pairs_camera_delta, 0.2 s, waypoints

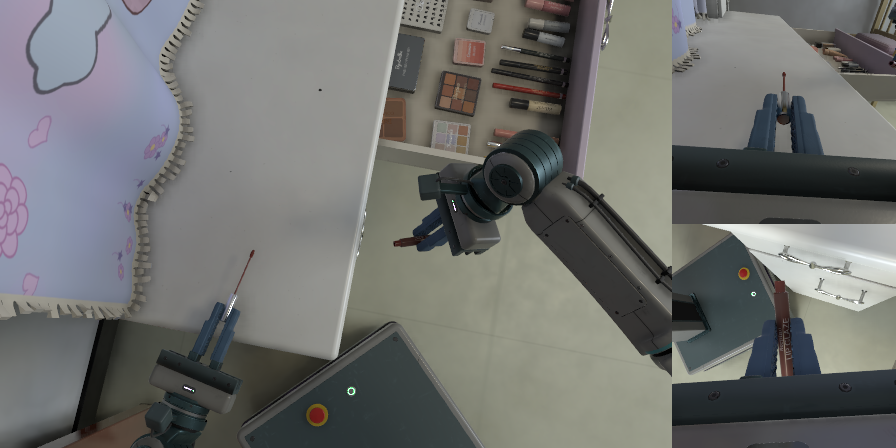R 126 20 871, -42 40 81, -21 -91 35, 12. L -152 125 851, 37 -90 21, 93 36 -9, 12. Camera 1657, 0 -16 -99

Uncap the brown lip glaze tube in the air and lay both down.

R: position x=+51 y=-57 z=+20 rotation rx=+2.9 ry=+4.4 rz=+5.4 grip=-12 | L: position x=+2 y=-3 z=+28 rotation rx=+1.3 ry=-1.1 rz=-0.5 grip=-12
